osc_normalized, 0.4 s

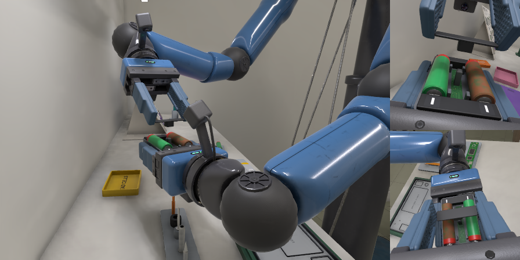R 582 117 212, -17 81 -57, 98 21 -1, 53. L 586 97 143, 20 -98 0, -98 -20 0, 63. Base. Camera 680 489 277, -35 -91 -24, -93 36 3

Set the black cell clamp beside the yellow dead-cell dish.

[-0.015, -0.163, 0.031, -0.001, 0.001, -0.067, 0.10, 0.000, 0.000, 0.000, 0.000, 0.000, 0.000, -0.11, 0.000, 0.000, 0.000]
